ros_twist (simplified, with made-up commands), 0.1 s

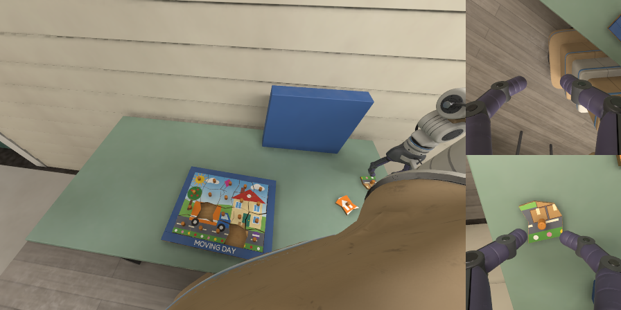R 104 -675 72, 0 1 -100, 73 69 1, 35, tips 0 -26 146, 0 25 147. L 319 287 327, 0 -1 -100, -4 -100 1, 35, tips 0 26 146, 0 -26 146. Base. Head -31 52. Camera 83 -42 627, 53 -32 -78, -52 -85 0

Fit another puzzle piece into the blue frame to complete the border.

right_twist: {linear: {x: -0.003, y: -0.001, z: 0.007}, angular: {x: 0.00, y: 0.00, z: 0.00}}
right_gripper: {position: 0.035}
right_thumb: {thumb_x: 0.000, thumb_y: 0.000, thumb_z: 0.000}
right_index: {index_x: 0.000, index_y: 0.000, index_z: 0.000}
left_twist: {linear: {x: 0.000, y: 0.000, z: 0.000}, angular: {x: 0.00, y: 0.00, z: 0.00}}
left_gripper: {position: 0.036}
left_thumb: {thumb_x: 0.000, thumb_y: 0.000, thumb_z: 0.000}
left_index: {index_x: 0.000, index_y: 0.000, index_z: 0.000}
cmd_vel: {linear: {x: 0.000, y: 0.000}, angular: {z: 0.00}}
head: {pan: 0.00, tilt: 0.00}
